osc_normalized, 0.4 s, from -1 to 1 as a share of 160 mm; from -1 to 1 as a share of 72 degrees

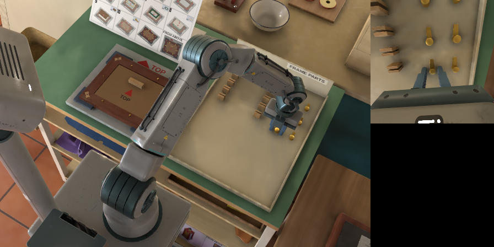R 578 -236 20, 0 0 -100, -2 -100 0, 26. Base. Camera -280 -302 1319, 47 23 -85, 49 -87 4

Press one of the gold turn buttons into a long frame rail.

[0.001, 0.001, 0.004, 0.000, 0.000, 0.000, 1.00, 0.000, 0.000, 0.000]
